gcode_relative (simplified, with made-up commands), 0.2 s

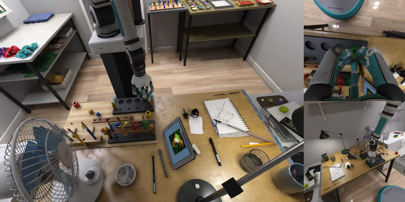R 404 190 85, 0 3 -100, 74 67 2, 27, tips 0 -21 146, 20 -7 147, 13 18 147, -13 17 147, -20 -6 147. Base. Camera 964 244 668, -65 -2 -76, 6 100 -7

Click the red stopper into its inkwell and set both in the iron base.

G91 G1 X6.9 Y-8.6 Z12.0 A-0.2 B-0.1 C-1.7 S27.0
